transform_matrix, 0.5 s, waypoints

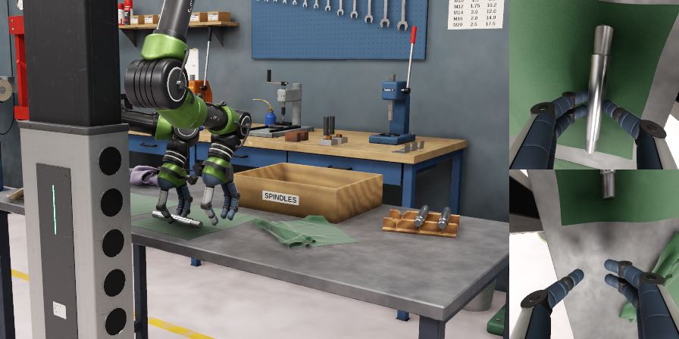R 169 -195 67, 10 0 -99, 99 -2 10, 29, tips 0 -24 145, 12 23 147, -12 22 146. L 211 3 27, 11 0 -99, -99 2 -11, 18, tips 0 20 144, 12 -15 146, -12 -15 146. Base. Camera -1028 -1197 458, 79 59 -17, 60 -80 0
right matrix: 0.016 0.995 0.102 0.169 1.000 -0.016 -0.004 -0.195 -0.002 0.102 -0.995 0.067; gripper: 0.029; thumb: 0.000 -0.024 0.145; index: 0.012 0.023 0.147; middle: -0.012 0.022 0.146
left matrix: -0.022 -0.994 0.106 0.211 -1.000 0.022 0.002 0.003 -0.004 -0.106 -0.994 0.027; gripper: 0.018; thumb: 0.000 0.020 0.144; index: 0.012 -0.015 0.146; middle: -0.012 -0.015 0.146
base: 0.000 0.000 0.000

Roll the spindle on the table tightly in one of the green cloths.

right matrix: 0.017 0.995 0.103 0.169 1.000 -0.017 -0.003 -0.194 -0.002 0.103 -0.995 0.067; index: 0.012 0.023 0.146; middle: -0.012 0.023 0.146
left matrix: -0.022 -0.994 0.105 0.213 -1.000 0.022 0.001 0.000 -0.003 -0.105 -0.994 0.022; gripper: 0.003; thumb: 0.000 -0.008 0.130; index: 0.012 0.007 0.135; middle: -0.012 0.007 0.136
